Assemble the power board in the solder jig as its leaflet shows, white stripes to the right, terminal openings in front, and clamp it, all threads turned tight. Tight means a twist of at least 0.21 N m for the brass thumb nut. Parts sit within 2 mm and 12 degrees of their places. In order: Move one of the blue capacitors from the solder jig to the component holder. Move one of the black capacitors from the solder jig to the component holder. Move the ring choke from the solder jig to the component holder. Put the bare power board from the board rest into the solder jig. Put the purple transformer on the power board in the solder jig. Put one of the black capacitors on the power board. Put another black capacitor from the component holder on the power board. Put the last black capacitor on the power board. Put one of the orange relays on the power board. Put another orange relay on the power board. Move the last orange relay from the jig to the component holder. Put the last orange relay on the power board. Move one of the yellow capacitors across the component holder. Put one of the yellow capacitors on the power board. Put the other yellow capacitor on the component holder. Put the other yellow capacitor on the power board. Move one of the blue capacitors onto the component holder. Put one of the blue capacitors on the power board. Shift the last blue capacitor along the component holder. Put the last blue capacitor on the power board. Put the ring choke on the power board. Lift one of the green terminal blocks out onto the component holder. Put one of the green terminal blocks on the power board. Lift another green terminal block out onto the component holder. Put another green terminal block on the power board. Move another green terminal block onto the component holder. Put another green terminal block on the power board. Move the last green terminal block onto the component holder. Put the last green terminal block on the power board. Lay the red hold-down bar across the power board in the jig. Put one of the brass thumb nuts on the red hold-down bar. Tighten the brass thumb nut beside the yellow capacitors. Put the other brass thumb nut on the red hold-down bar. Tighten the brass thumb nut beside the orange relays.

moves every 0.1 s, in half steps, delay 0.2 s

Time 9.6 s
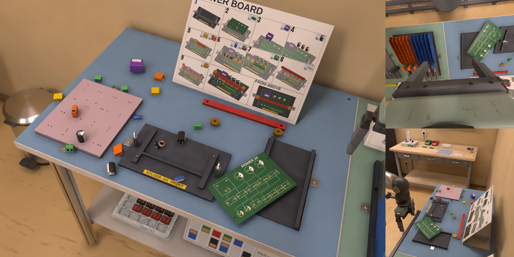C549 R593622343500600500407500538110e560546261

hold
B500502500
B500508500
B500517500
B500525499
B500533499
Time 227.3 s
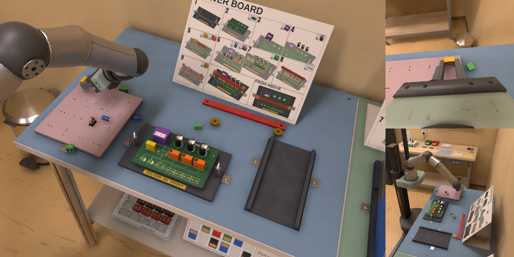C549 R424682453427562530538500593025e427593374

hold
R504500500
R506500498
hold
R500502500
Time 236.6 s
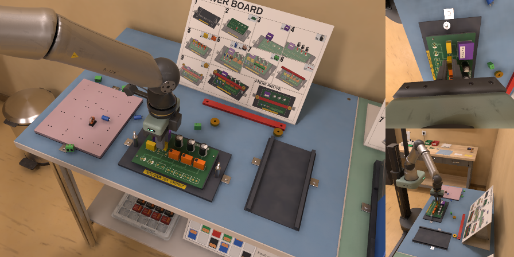C549 R488678390499600500537500593011e418572357

hold
R500502500
hold
hold
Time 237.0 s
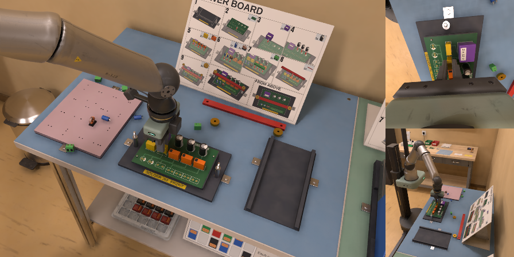C549 R488680390499600500537500593011e419572358

hold
R498502500
R498504500502500502500
R498506500
hold
R500504500
R500504500
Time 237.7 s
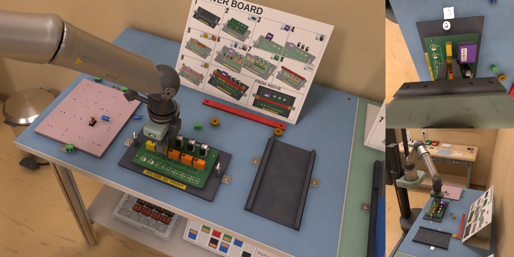C549 R488681390498600501537500593011e420573358

R500504500
hold
hold
R500502500
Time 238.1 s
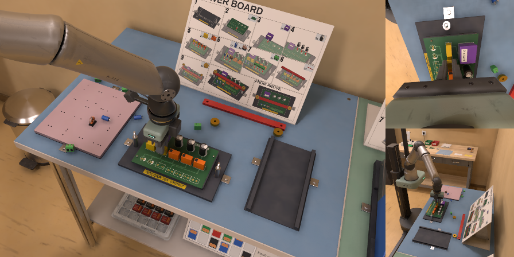C549 R487681390498600501537500593011e420573358

hold
R500504500
hold
R500502500
R500502500500500500510
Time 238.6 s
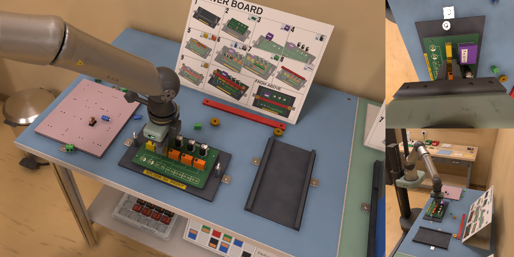C549 R487682390498600501537500593011e420573358

R500502500500500500509
hold
hold
hold
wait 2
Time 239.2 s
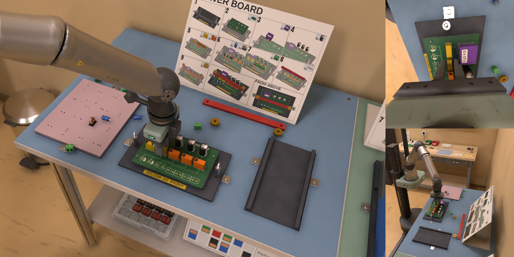C549 R487682390498600501537500593020e420573358

hold
R500494500
R500488500
R500478500
R500470502500498500500
R491470517500488500500
R479476537500476500500
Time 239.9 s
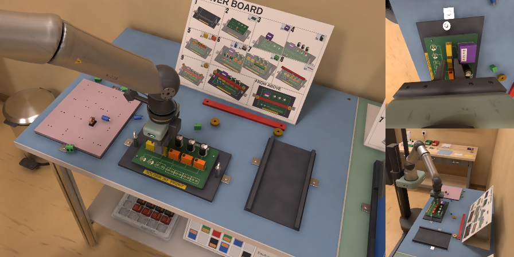C549 R487679390498600501537500593020e419572357

R468484560498470498500
R458492577498466498500
R449502593498460500500
R447510600498458500500
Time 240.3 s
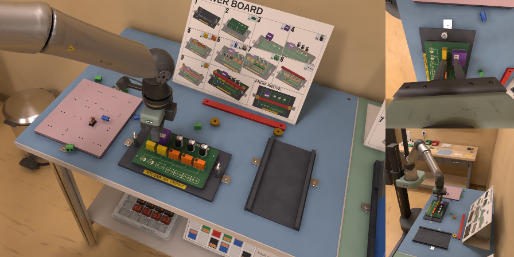C549 R482674400499600500519500598020e415570361

R451518591498460498500
R459524571498466498500
R475528546498476500500
R486528527500484500500
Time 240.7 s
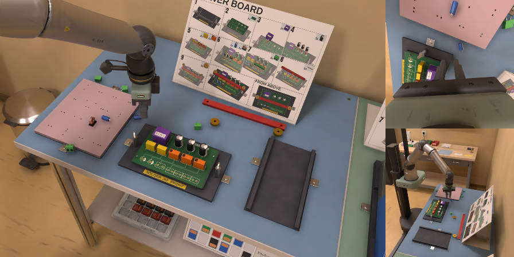C549 R472676418500600498491502600020e413573368

R495522512500490500500
R498512504
R500508500
hold
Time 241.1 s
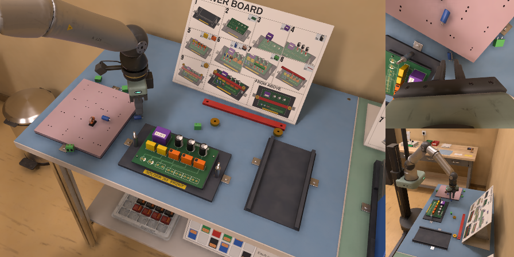C549 R468681425501600498478503597020e413576372

hold
hold
hold
R498508500504500500500
R496516498506500500500
